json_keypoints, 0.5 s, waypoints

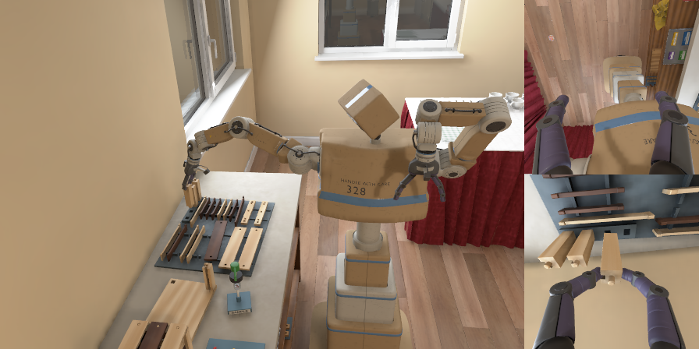R -174 -847 182, -4 -35 -94, 99 -16 2, 21, tips 0 -19 145, 0 19 146. L 250 132 438, 0 0 -100, 0 -100 0, 126, tips 0 75 146, 0 -74 147. Base. Camera 1533 -145 1271, -85 -17 -50, -16 99 -6
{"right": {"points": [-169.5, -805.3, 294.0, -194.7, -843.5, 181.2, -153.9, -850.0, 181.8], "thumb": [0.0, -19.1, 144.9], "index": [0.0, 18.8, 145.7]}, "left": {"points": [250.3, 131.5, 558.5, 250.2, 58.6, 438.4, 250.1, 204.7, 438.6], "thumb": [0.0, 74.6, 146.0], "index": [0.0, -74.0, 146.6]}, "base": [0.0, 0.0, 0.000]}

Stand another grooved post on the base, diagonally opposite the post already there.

{"right": {"points": [-77.4, -771.6, 319.4, -115.0, -791.9, 206.5, -97.7, -811.7, 207.4], "thumb": [0.0, 8.9, 131.0], "index": [0.0, -20.5, 123.6]}, "left": {"points": [250.9, 131.9, 558.3, 250.8, 58.8, 438.3, 250.7, 204.9, 438.3]}}
